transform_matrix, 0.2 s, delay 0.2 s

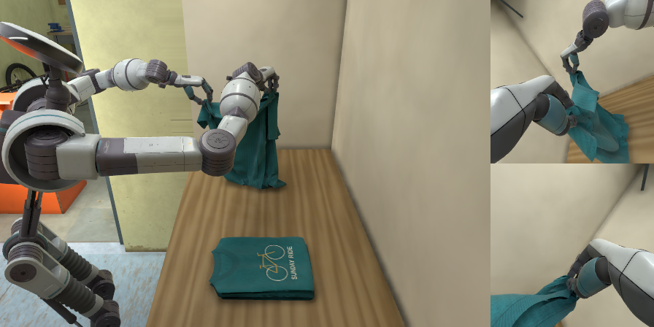R 954 131 466, 47 27 -84, 73 42 55, 0, tips 23 53 151, 29 73 154, 6 72 154. L 678 239 417, 41 -9 -91, -89 18 -42, 0, tips 22 -53 150, 29 -74 154, 7 -72 154. Base. Camera 163 -1316 994, 36 80 -48, 91 -42 -1
right matrix: -0.499 0.725 0.474 0.954 0.867 0.420 0.270 0.131 -0.003 0.546 -0.838 0.466; gripper: 0.000; thumb: 0.023 0.053 0.151; index: 0.029 0.073 0.154; middle: 0.006 0.072 0.154
left matrix: -0.205 -0.888 0.412 0.678 -0.979 0.183 -0.093 0.239 0.008 -0.422 -0.907 0.417; gripper: 0.000; thumb: 0.022 -0.053 0.150; index: 0.029 -0.074 0.154; middle: 0.007 -0.072 0.154
base: 0.000 0.000 0.000

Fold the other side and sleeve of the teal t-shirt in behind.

right matrix: -0.486 0.699 0.525 0.970 0.874 0.390 0.289 0.143 -0.003 0.599 -0.801 0.512; thumb: 0.025 0.075 0.141; index: 0.029 0.055 0.147; middle: 0.006 0.064 0.150
left matrix: -0.207 -0.867 0.453 0.689 -0.978 0.181 -0.100 0.263 0.005 -0.464 -0.886 0.463; thumb: 0.025 -0.074 0.141; index: 0.029 -0.054 0.146; middle: 0.006 -0.065 0.150
